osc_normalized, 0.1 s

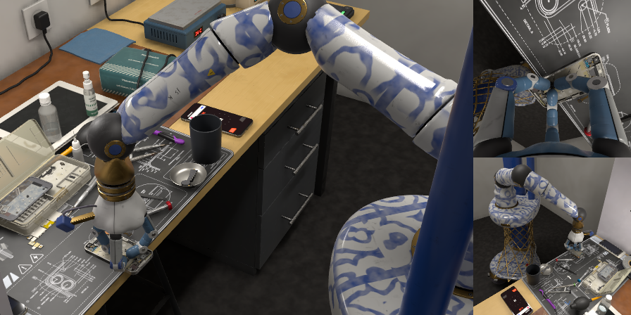R 309 485 5, -6 5 -100, 96 -27 -7, 9, tips 0 -12 132, 11 6 133, -11 7 132. Camera -464 493 822, 76 -21 -62, -26 -97 0

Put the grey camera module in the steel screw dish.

[-0.001, 0.000, -0.003, 0.000, 0.000, 0.000, 0.92, 0.000, -0.016, -0.004, 0.006, 0.005, -0.006, -0.016, 0.008, 0.003]
